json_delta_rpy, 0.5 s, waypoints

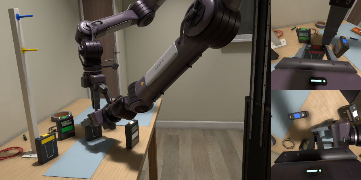R 487 -153 908, 1 1 -100, -47 88 0, 8. L 506 -140 854, 59 -70 -40, -76 -65 1, 65. Base. Camera 400 689 1145, -7 -97 -22, -99 9 -6

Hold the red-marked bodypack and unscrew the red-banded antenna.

{"right": {"position": {"x": -0.5, "y": 0.0, "z": 1.0}, "rotation": {"roll": -0.2, "pitch": 0.4, "yaw": 59.1}, "grip": 0.00}, "left": {"position": {"x": 0.2, "y": 0.5, "z": -1.2}, "rotation": {"roll": 0.3, "pitch": -0.2, "yaw": 0.0}, "grip": 0.50}, "base": {"forward": 0.0, "left": 0.2, "turn_left": 0.0}}
